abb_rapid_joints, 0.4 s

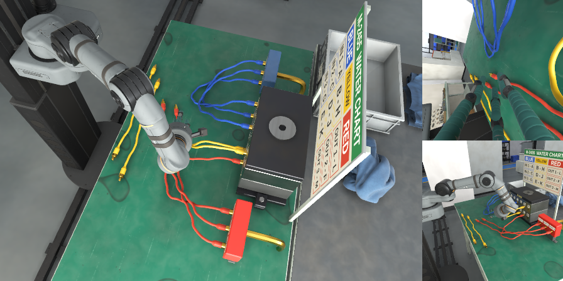R joints 23 9 72 79 -115 -92 -102, 515 -50 88, -17 80 -57, 91 -10 -41, 33. Torso joints 832. Base. Camera 717 -647 1081, -6 48 -88, 97 23 6
MoveAbsJ [23.1,8.9,72.1,79.1,-115.5,-92.0,-101.7], vmax, fine, tool0;
g_MoveTo 33.0;
Set_torso [831.6];
Set_base [0.0,0.0,0.0];

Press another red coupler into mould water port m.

MoveAbsJ [22.2,5.9,77.2,72.6,-119.2,-95.3,-102.1], vmax, fine, tool0;
